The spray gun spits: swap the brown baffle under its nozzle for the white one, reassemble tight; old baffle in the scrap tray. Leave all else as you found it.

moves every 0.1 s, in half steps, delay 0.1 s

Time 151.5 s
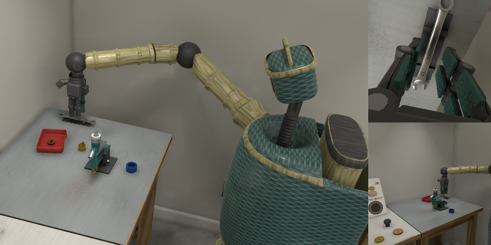C532 R408743636500600500519501598032e523676669

R499544502e495518502
R500526500e497510501
R501512498e497508501
R501508498
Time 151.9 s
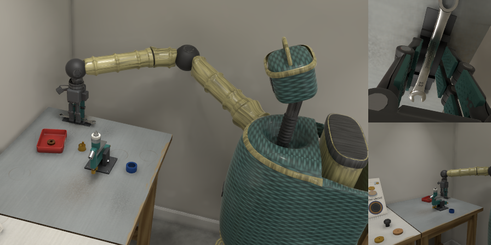C532 R408751636500600500519500598032e522680670

hold
hold
R500498500500500500468
hold
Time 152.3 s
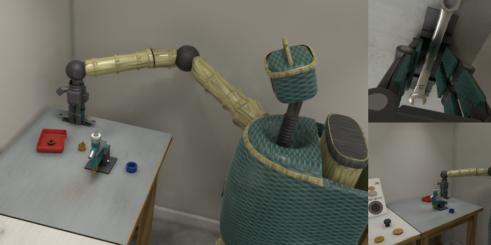C532 R408752636500600500519500598032e522681670

hold
R501500498
hold
hold
R501472498
